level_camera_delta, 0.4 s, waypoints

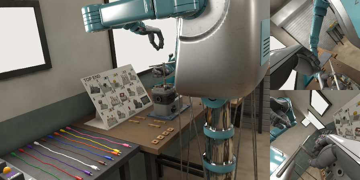R 126 254 1211, 24 0 -97, -97 0 -24, 23, tips 15 28 125, 21 66 125, 4 66 125. L 111 116 1213, 28 94 21, -75 34 -56, 4, tips 15 -37 124, 24 -56 125, 6 -56 125. Base. Camera 498, -3 26 96, 99 10 0

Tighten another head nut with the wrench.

R500500500500500500487t500507500i500495500m500494500 L500500500500500500501t500500500i500500500m500500500 B500500500
